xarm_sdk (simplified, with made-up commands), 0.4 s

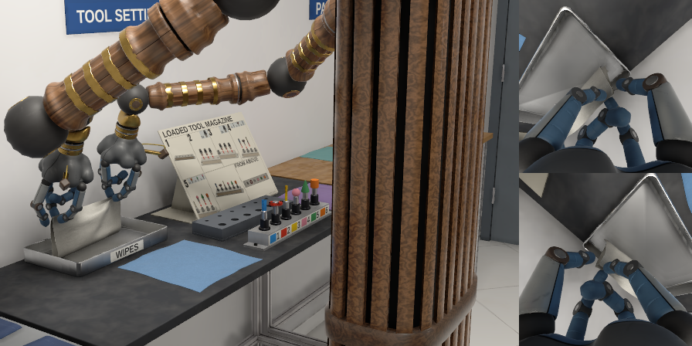R 777 -138 123, 31 0 -95, 1 100 0, 0, tips 0 -39 179, 9 -1 177, 0 -26 113, -9 1 177. L 767 65 119, 31 0 -95, 1 100 0, 0, tips 0 40 179, 10 -1 177, 0 26 113, -10 0 177. Base. Camera -569 1227 648, 52 -82 -24, -84 -54 0
right.set_servo_cartesian([776.9, -138.1, 122.8, 179.9, 18.0, 179.3])
right.set_gripper_position(0)
right.move_thumb(0.0, -39.5, 179.1)
right.move_index(9.0, -1.2, 176.9)
right.move_middle(-0.2, -25.7, 113.3)
right.move_ring(-8.8, 1.0, 176.6)
left.set_servo_cartesian([767.1, 65.2, 118.9, 179.9, 17.8, 179.4])
left.set_gripper_position(0)
left.move_thumb(0.0, 40.1, 178.7)
left.move_index(9.7, -0.8, 176.8)
left.move_middle(0.0, 26.0, 113.1)
left.move_ring(-9.7, 0.2, 177.0)
base.move(0.0, 0.0, 0.0)

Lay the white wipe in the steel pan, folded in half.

right.set_servo_cartesian([773.0, -138.4, 117.2, 179.9, 18.0, 179.2])
right.move_thumb(0.0, -39.2, 179.4)
right.move_index(1.3, -0.3, 172.6)
right.move_middle(-0.2, -25.8, 113.2)
right.move_ring(-0.6, -0.1, 171.8)
left.set_servo_cartesian([764.3, 65.1, 108.2, 179.9, 17.7, 179.4])
left.move_thumb(0.0, 40.0, 178.7)
left.move_index(1.5, -0.3, 172.4)
left.move_middle(0.0, 25.9, 112.8)
left.move_ring(-0.8, -0.1, 171.9)
